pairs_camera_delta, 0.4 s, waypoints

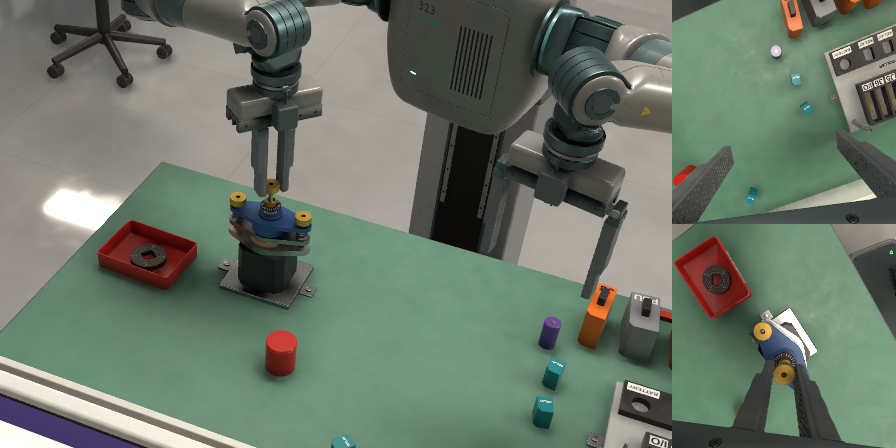R -97 -60 1459, -8 78 62, 88 -23 40, 24. L 258 50 1243, -8 78 62, 83 40 -40, 128. Camera 1051, 8 -78 -62

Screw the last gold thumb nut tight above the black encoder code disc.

R: position x=+0 y=+8 z=+7 grip=-8 | L: position x=+0 y=+0 z=+0 rotation rx=+0.2 ry=+0.2 rz=-0.3
